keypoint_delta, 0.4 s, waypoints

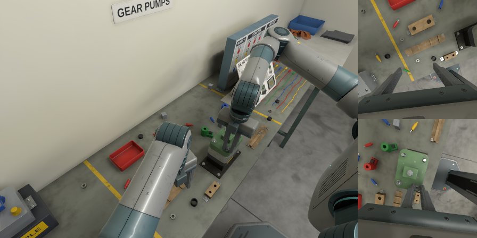R 220 623 499, 0 100 0, 81 0 -59, 20. L 2 606 298, 0 100 0, 83 -1 56, 108. Base. Camera 777, 3 69 72, 100 -4 0

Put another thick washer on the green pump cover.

R500504500516500489484500511 L501500500 B500499500
